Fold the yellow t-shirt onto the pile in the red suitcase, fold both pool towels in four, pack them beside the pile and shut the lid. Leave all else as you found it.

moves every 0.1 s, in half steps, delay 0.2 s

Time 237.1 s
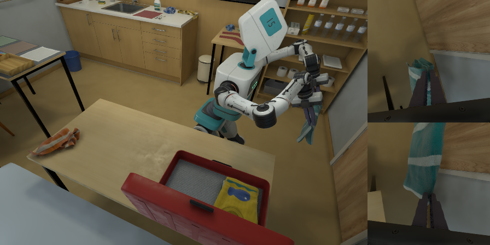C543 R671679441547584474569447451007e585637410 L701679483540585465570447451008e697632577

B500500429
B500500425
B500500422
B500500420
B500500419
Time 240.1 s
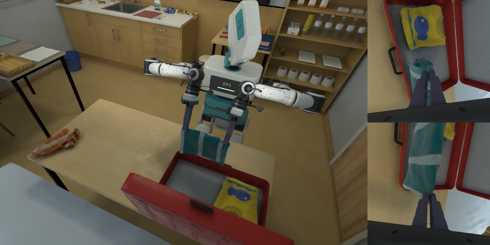C543 R506679428483584449465447423007e459637507 L553679407473585455465447422008e645633429

hold
B503500500
B514500500
B529500500
B541500499
B542500499
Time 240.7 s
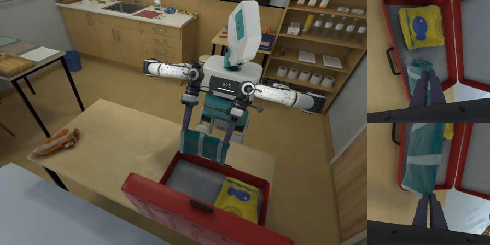C543 R505678425483584449466446423007e458637504 L552678404473585454465447423008e644633427

B533500500
B516500500
hold
hold
hold
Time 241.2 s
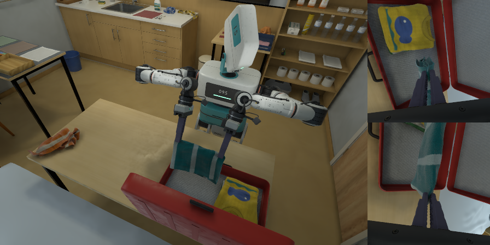C543 R498679409483585450465447423007e451637488 L545679387473585455465448422008e637633410

hold
hold
hold
hold
hold
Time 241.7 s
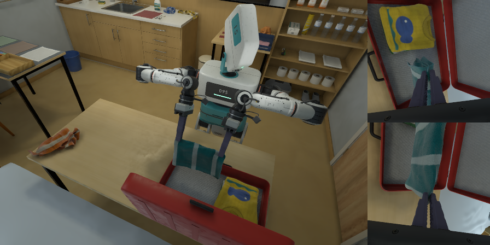C543 R498679410483584449465447423007e451637489 L545679389473585455465447422008e637633411

hold
R500510500 L501510502
R502520501502500499500 L502520501502500499500
R502526501 L502526501
R502526501501500498500 L503526503502500499500
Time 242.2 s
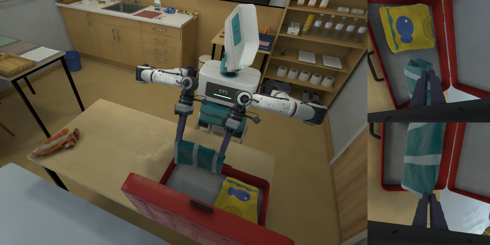C543 R498679410483584449465447423007e451638489 L545679389473585455465447423008e637633411

R502526501503500497500 L501526504503500497500
R502526499504500499500 L501526502
R502528499504500499500 L502528501502500499500
R502530501 L502528501504500499500
R501530502504500499500 L503530503
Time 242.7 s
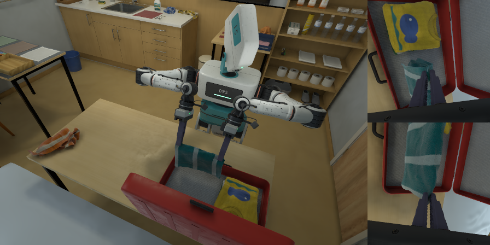C543 R499686410484586452465449421007e451641488 L546687389475586457464450421008e637636409

R501532502 L501532504504500499500
R502534501503500497500 L502534501504500499500
R502534501505500496500 L502534501503500497500
R502534501505500496500 L502534501505500496500
R502532501505500496500 L502532501506500498500e498506499
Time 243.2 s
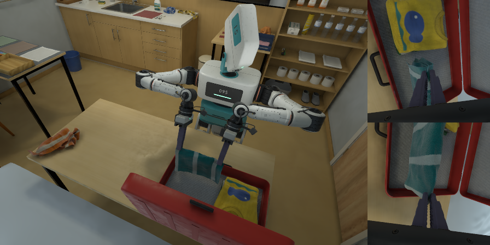C543 R499695411485588454464452420007e450645487 L547695390475588459464453420008e638640408

R502532501506500498500 L502532501506498498500
R502530499506500498500 L501528502505498496500
R502528499505500496500e499508498 L500528500505500496500
R497524497505500496500e501504498 L499524496506500498500
R491518484506500498500 L493520483504500499500
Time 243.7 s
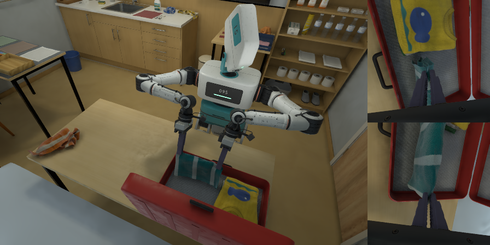C543 R500705411488591459463458417007e450649485 L547705390479591464464458417008e636643407

R487516470506498498500 L487516470504500499500
R482516459 L482516459504500499500
R481518455503500497500 L481516455504500499500
R481520455 L481518455503500497500
R481520454502500499500 L479522456
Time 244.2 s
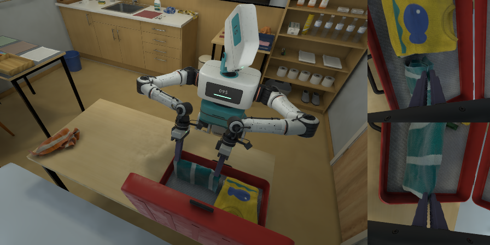C543 R497710403490592463463462415007e451651483 L544710383480592468463462415008e633646406

R478522452502500499500 L479522454502500499500
R480524452504500499500 L480524452504500499500
R481526454 L481526454
R481526455502500499500 L479526456502500499500
R480526460502500499500 L482526457502500499500e466512499
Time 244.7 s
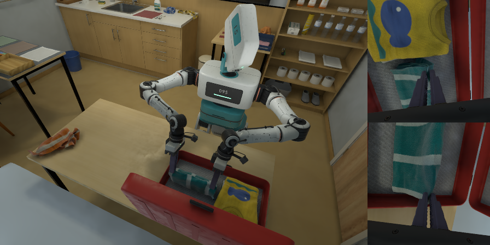C543 R491717391491594467462466414007e456655477 L538717370482594471462466414008e625651405

R483528461501500498500 L482528459502500499500e469514500
R483528461501500498500 L483528461502500499500e467518501
R485528463502500499500 L483528463502500499500e468518503
R486528465 L486528465
R486528466 L486528466500500500500
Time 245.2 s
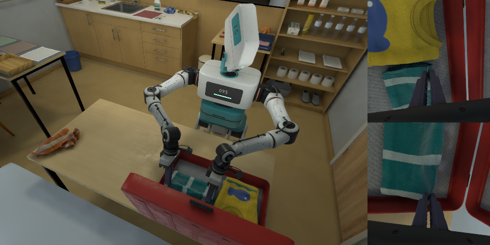C543 R486724379493595469462469413006e462660471 L533724359483595474462469413008e616655404

R486528471 L487528470
R488526472 L488526472
R491522476 L489522476
R492520479 L490518480
R491514482 L493516483
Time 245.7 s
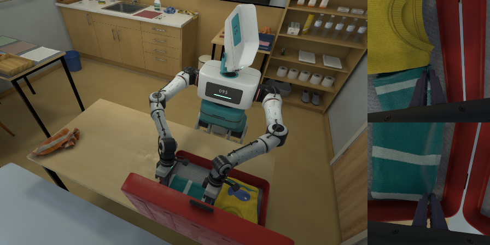C543 R483732371493595470462469413007e469664465 L530732350483595474462470413008e607661406

R494512485 L494512485498500501500
R495512489 L494510487
R495510489498500501500 L495510489498500501500
R495506489 L495508491498500501500
R496506493 L495506491
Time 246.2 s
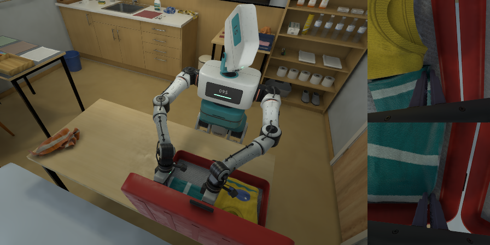C543 R481736367493595470462469413007e475667462 L528735347483595474462469413008e601664407

R498506494499500502500 L498506492498500501500
R498506492 L496506495
R496506493 L498504494
L498504494
R499504496
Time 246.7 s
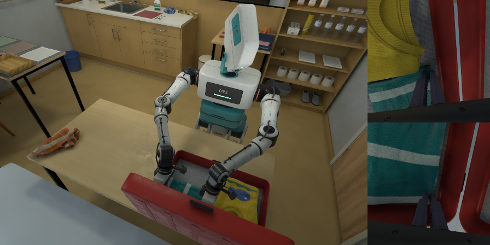C543 R480737365492595468462468413007e477668461 L527737345482595472462468413008e599666408

hold
L499502498
hold
hold
R497502497 L499502496
hold
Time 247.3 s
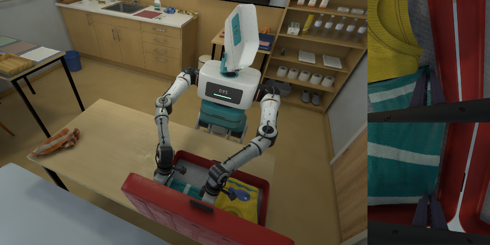C543 R480737364492595469462468413007e478668460 L527738344482594472462468413008e598666408

R496502495 L496502495
R496504495498502501500
R496504495 L498502494
R496502495 L498502494498500501500
R496502495 L498502494
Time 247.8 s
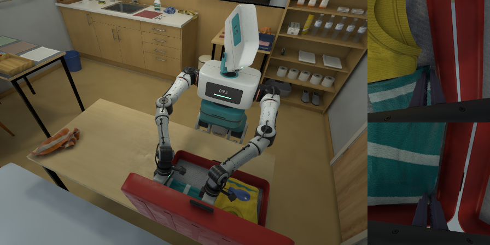C543 R479738364492594468462467414007e478668460 L527738343482595473462468413008e597666409

R496502495 L498502494
hold
R499504496500500500505 L499502496500500500505
R499502496
R499502498498500501510 L499500498500500500509
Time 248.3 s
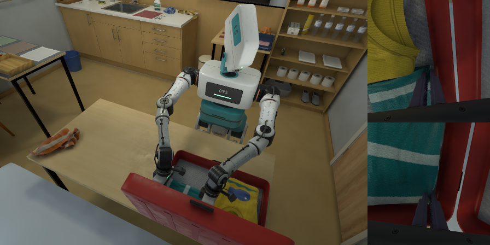C543 R479737363492594468462467414007e480668459 L526738342482594472462467413008e596667409

R499500498
R500498500 L500498500
R500494500 L500494500
R500488500 L500488500
R500476500 L500476500498500501500
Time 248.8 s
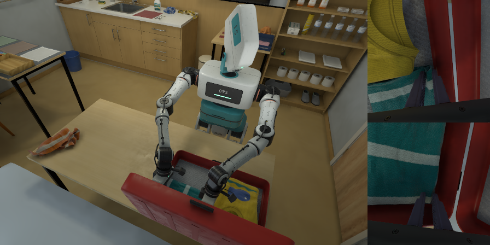C543 R479737363492594467462467414017e479669459 L526737342482594472462467413017e595666409

R500464500498500501503e490478503 L500464500499500502503
R500456500e489472505 L500456500499500502500
R501452502498500501504e487470506 L501452502498500501504
R502448506 L502448506498500501500
R503442512498500501500 L505442511498500501500e526464495
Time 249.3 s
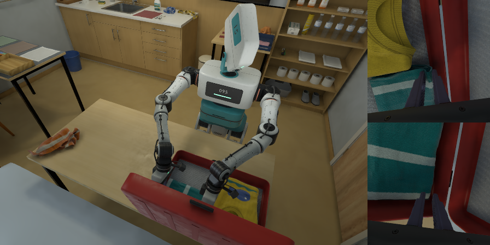C543 R479729363491594466462466414021e478664460 L526729342481594471462466414021e598662408

R508440521496500501500 L509440518496500501500e535460492
R511438526496500501505 L511440526496500501505e537462492
R513442530498500501500 L513442532498500501500e538464495
R515448531498500501504 L513446532498500501504
R516454535 L516452533
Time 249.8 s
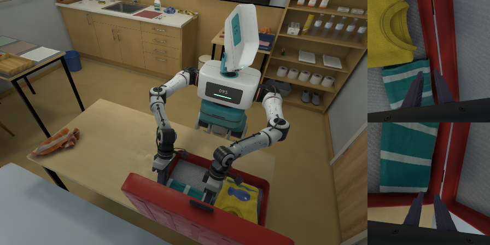C543 R481712368490593463462462415026e470656465 L528713347480593468463462415026e606653406

R515456537498500501503 L519456536500500500503
R516460541 L520460540501500502500
R516464543500500500504 L520464542499500502503
R516468543 L520468542
R514470542500500500500 L520472540500500500503
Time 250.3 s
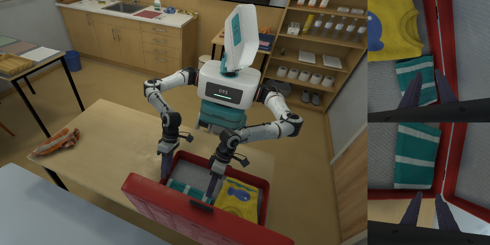C543 R485701377489592461463460416033e463649471 L532701356479592466464461416033e616646406

R514474542 L519474538
R515478539500500500504e485482521 L519476536e524480506
R514480535 L518480534
R512482534 L518484532500500500504
R511484532500498500500 L515484531
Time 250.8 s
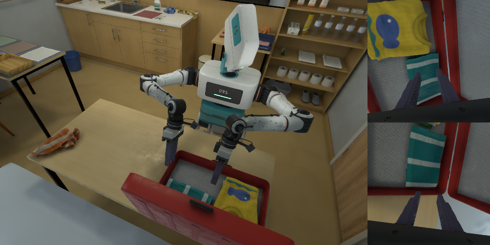C543 R489693388489591461463459417041e457645478 L538693367479591465464460416039e625641407

R511486530500500500503 L514484529
R510486528500500500500 L514486527
R510488526 L513488523500500500500
R507494517 L508494514
R502498506
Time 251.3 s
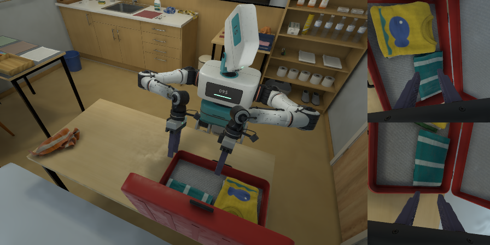C543 R492688398489591460463459417044e454643482 L543688376478591465464459416043e631638408

hold
hold
B499500499
B496500491
B490500475
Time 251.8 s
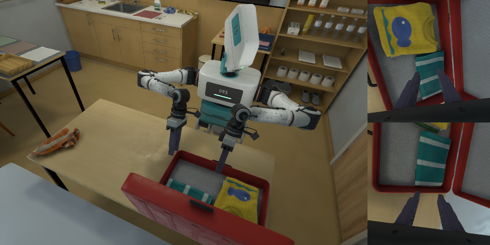C543 R493688399489591460463459417044e454642483 L543688377479591465464459416043e632638408

L497498503 B483501459
R497498503 B477501446
L499498502 B474501437
R499500502 B473501434
B474502437
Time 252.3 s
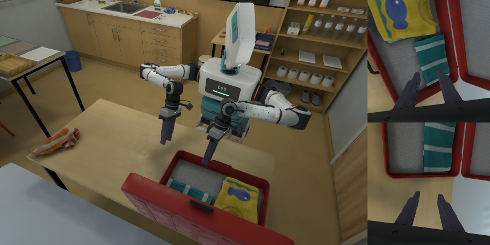C543 R483688415484591462454459421044e454642503 L530688387475591468455459421043e622638408

B478502445
B483501458
B489500474
R501500496 L501502498 B496500489
R503500495 B500500494
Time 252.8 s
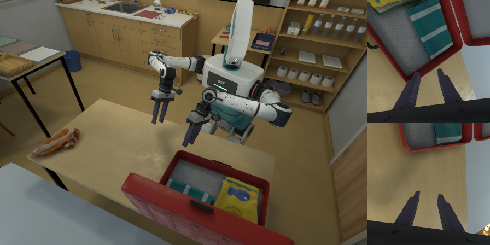C543 R469688451476591466437459434044e460642541 L509688413468591474438459433043e603638411

B501500489
L500500500 B501500479
L499498502 B500500470
R499500502 B499500462
R499500502 B499500455
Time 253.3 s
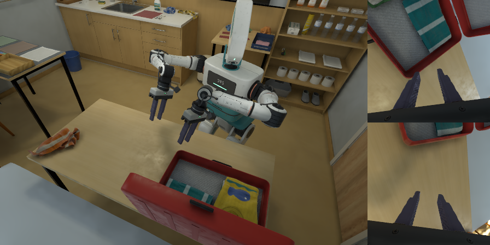C543 R465688457474591468434459437044e461642548 L502688417466591476434459437043e597638411

B500500448
L498500501 B500500442
B500500437
R501500502 B500500432
L501500502498502501500 B500500427
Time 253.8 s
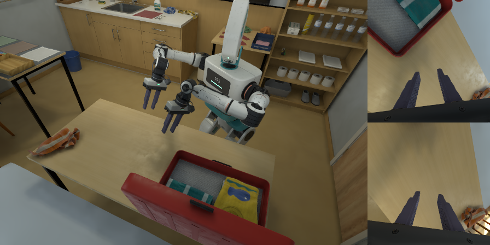C543 R453688479469591473424459450044e466642570 L484688432463591482424459449043e575638411

B500500423
L501500502500500500500 B500500421
B500500420
B500500419
B500500419
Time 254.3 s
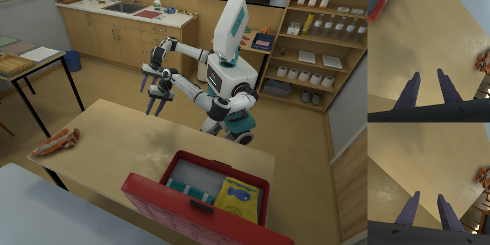C543 R443688522462591483412459476044e481642602 L457688469459591494412459475043e541638419

B500500420
B500500422
B500500425
B500500429
B500500433
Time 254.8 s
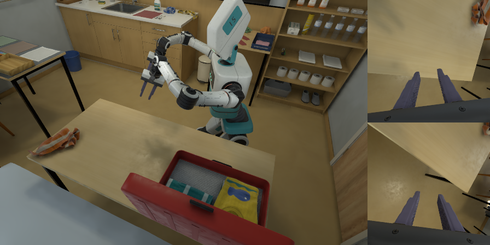C543 R446688566459591495409459503044e506642631 L444688511460591507409459503043e508638438

R500500500 B500500438
B500500444
L499500498 B500500451
B500500458
R499500498 B500500466
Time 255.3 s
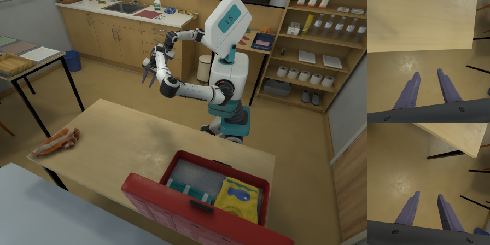C543 R457688598459591505412459525044e533642647 L442688545462591516412459525043e486638460

B500500473
L499500498 B500500481
B500500490
R498500499 L499500498 B501500497
B506500500
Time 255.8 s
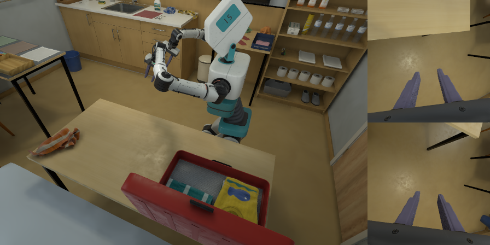C543 R464688611460591509415459534044e547642653 L444688559464591520415459534043e478638472

B512500501
R498502501 B520500500
B526500500
B533500500
B539500500
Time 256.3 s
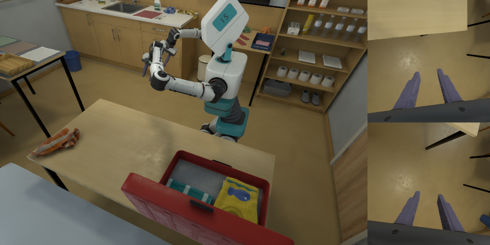C543 R459688613460591510415459534044e542642654 L438688562464591520415459534043e473638474

B544500500
B549500500
B554500500
B559500500
B562500500
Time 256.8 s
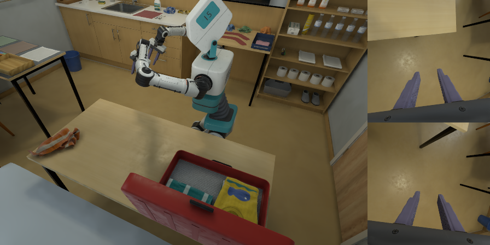C543 R439688621460591510415459534044e522642662 L419688570464591520415459534043e452638482

B565500500
B567500500
B570500500
B571500500
B571500500
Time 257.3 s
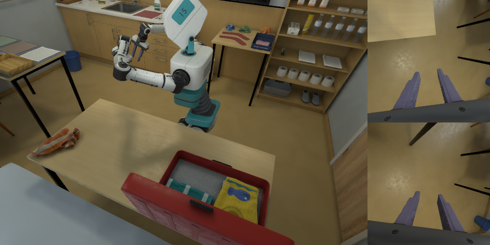C543 R404688635460591510415459534044e490642675 L383688584464591520415459534043e420638495

B571500500
B571500500
B569500500
B567500500
B564500500
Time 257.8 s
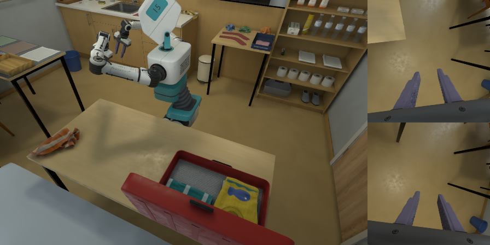C543 R367688650460591510415459534044e453642690 L346688599464591520415459534043e383638510

B561500499
B557500499
B552500500
B547500501
B542500500
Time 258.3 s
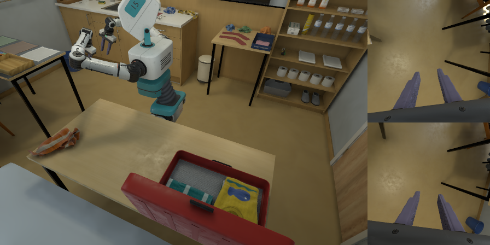C543 R338688661460591510415459534044e421642703 L317688610464591520415459534043e351638523

B536500500
B530500500
B524500500
B517500500
B510500500
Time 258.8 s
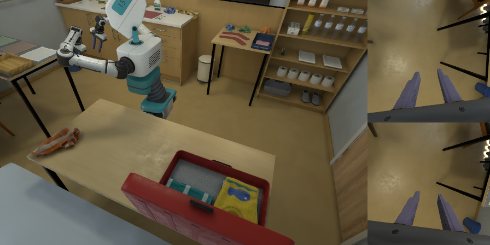C543 R316688670460591510415459534044e400642711 L296688619464591520415459534043e331638531

hold
B500500504
B499500510
B500500517
B501500524
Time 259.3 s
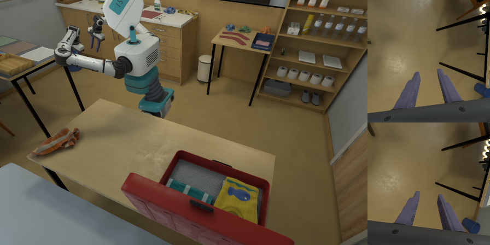C543 R313688670460591509415459534044e395642712 L292688619464591520415459533043e326638532

R499500498 L499500498 B501500531
B500500538
B500500544
L499498498 B500500549
L499500498 B500500554
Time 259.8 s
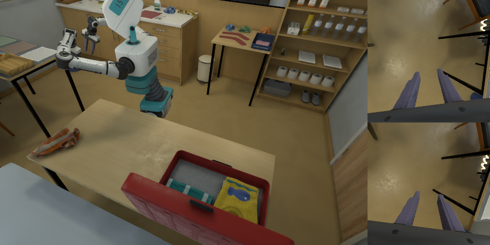C543 R304688656459591505412459524044e383642708 L290688603462591516412459523043e333638522

R499500498 L499500498500498500500 B500500560
B500500565
B500500569
B500500572
B500500575
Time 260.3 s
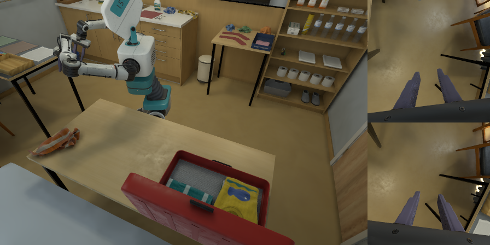C543 R294688625459591496409459503044e360642694 L292688570459591506409459502043e351638502

L502500499 B500500578
B500500580
R499500498 B500500582
L500500500 B500500583
B500500583
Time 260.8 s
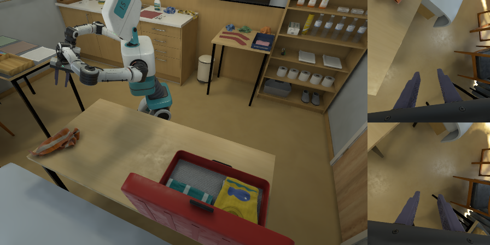C543 R291688587462591485411459479044e334642669 L304688534459591496411459478043e381638482

B500500583
B500500582
B500500581
B500500579
B500500576
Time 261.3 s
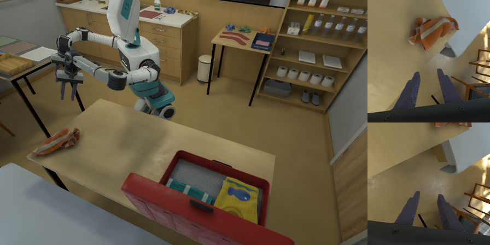C543 R300688543469591474422459452044e316642634 L329688496462591483423459451043e420638471

B500500573
B500500570
B500500566
B500500562
R499500502 B500500557
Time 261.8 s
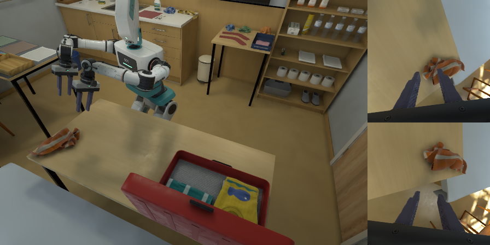C543 R320688507477591466439459432044e309642598 L362688470469591473440459431043e455638473

L498500501 B500500551
B500500545
B500500539
B500500533
B500500527
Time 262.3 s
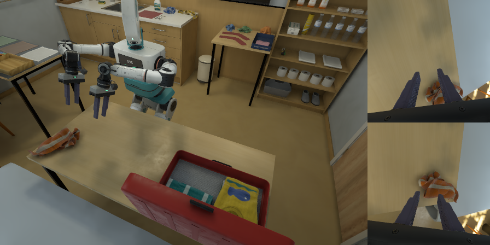C543 R343688484485591462456459420044e311642573 L391688457476591467457459420043e480638480

R498500501 L498500501 B500500520
B500500513
R499500502 L498500501 B500500506
hold
hold
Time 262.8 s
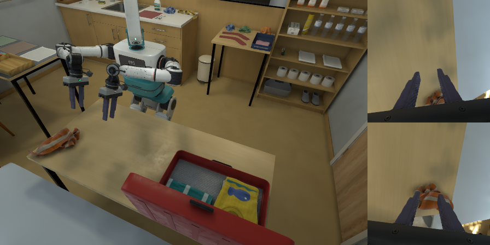C543 R352688477489591461463459417044e313642561 L402688455479591465463459416043e490638485

hold
hold
B502500500
B513500501
B528500502
B539500502
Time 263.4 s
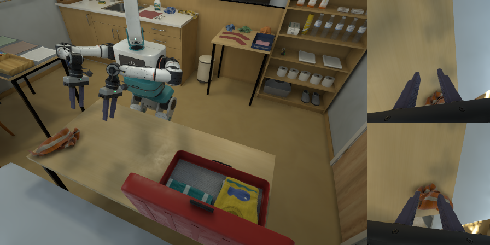C543 R352688477489591460463459417044e313642561 L402687454479591465464459416043e490638485

B539500502
B529500501
B513500501
hold
hold
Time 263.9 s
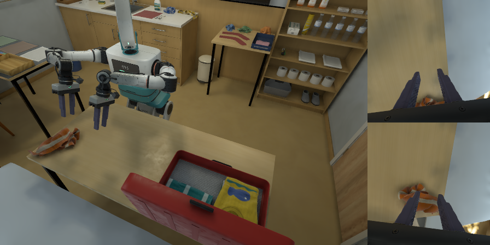C543 R345688460489591461463460416044e306642544 L395688437479591465464459416043e484638469

hold
hold
hold
hold
R491502498 L494502502502496501500
R483504499 L488506503505494503500
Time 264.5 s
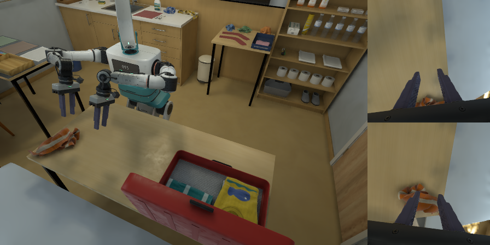C543 R345688460489591460463459416044e306642544 L396688438479591465464459416043e484638469

R479506498 L485508504505492505500
R476506496 L485506506505492505500
R476506496498500501500 L485506506506490507500
R474506497 L483508505506490507500
R470508496 L481510505506488507500
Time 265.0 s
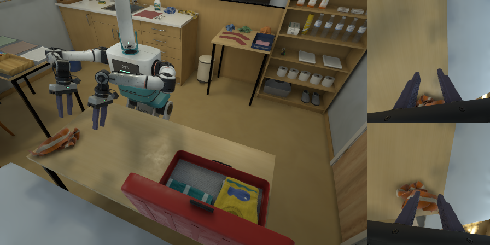C543 R342689460489591460463459416044e305644545 L394689439478592467469461413043e482639469

R467510495499500502500 L477510508508486508497
R465512495 L476512509509486510500
R463512494 L473514508511484509500
R459512493498502501500 L471514508511482509500
R454514492 L468516511512482511500
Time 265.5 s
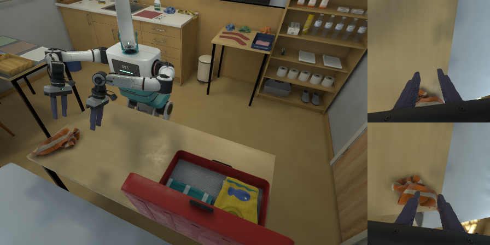C543 R333691459488590459464458417044e302646549 L387692441475592471484466407041e478641468

R454518490 L465516510512480513500
R456518490499500502500 L462516511514478513500
R453520488 L460520511514476513497e479508500
R453522488499500502500 L460520511515476515500
R454522486e494504510 L460520511516476514500
